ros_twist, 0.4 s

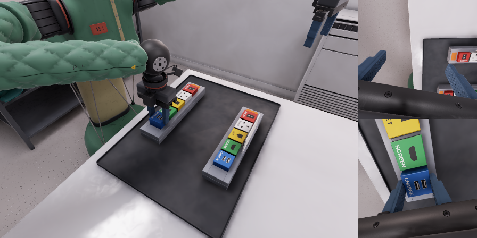R 633 -128 66, 1 -1 -100, 97 24 0, 44. L 867 314 268, 0 0 -100, 0 -100 0, 110. Camera 1040 -421 538, -52 49 -70, 69 72 -1

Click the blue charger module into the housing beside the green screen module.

right_twist: {linear: {x: 0.000, y: -0.001, z: -0.042}, angular: {x: 0.00, y: 0.00, z: 0.00}}
right_gripper: {position: 0.034}
left_twist: {linear: {x: -0.002, y: 0.000, z: 0.002}, angular: {x: 0.00, y: 0.00, z: 0.00}}
left_gripper: {position: 0.110}
